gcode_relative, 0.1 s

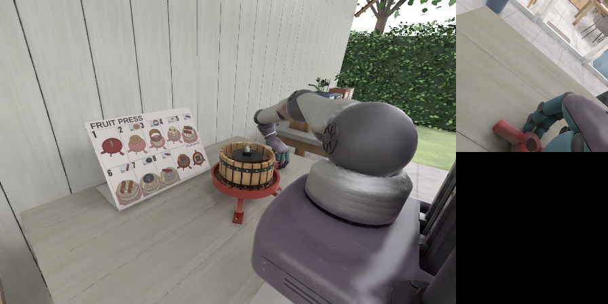R 419 -496 784, 0 0 -100, -100 -1 0, 30, tips 15 24 124, 24 69 126, 6 69 126, -10 40 66, -21 39 60. Base. Camera 30 362 1233, 58 -70 -41, -75 -66 6

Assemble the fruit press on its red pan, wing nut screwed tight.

G91 G1 X0.0 Y0.0 Z0.0 A0.0 B0.0 C0.0 S10.4
M100 (index) -0.3 1.0 -0.2
M100 (middle) 0.0 1.7 -1.0
